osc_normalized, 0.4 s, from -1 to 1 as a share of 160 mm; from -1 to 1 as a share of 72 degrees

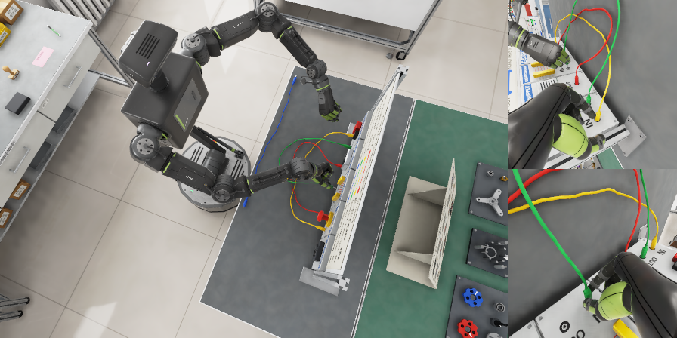R 700 -40 77, 76 -28 -59, -8 86 -51, 1, tips 12 35 125, 16 58 126, 7 44 65, -10 42 59, -21 41 53. L 643 261 115, 77 11 -63, 0 99 17, 16, tips 15 -25 124, 15 -68 125, 7 -44 74, -10 -40 66, -21 -39 60. Base. Camera 605 -412 1290, -17 26 -95, 93 36 -7

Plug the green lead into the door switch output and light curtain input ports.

[0.042, 0.018, -0.016, -0.001, -0.022, -0.044, 1.00, 0.000, 0.000, -0.006, 0.000, 0.000, 0.000, 0.000, 0.000, 0.000, 0.000, -0.001, -0.007, 0.000, 0.000, 0.000, 0.000, 0.000, 0.000, 0.000, 0.000, 0.000, 0.67, 0.000, 0.000, 0.000, 0.000, 0.000, 0.000, 0.000, 0.000, 0.000, 0.000, 0.000, 0.000, 0.000, 0.000, 0.000, 0.000, 0.000, 0.000]
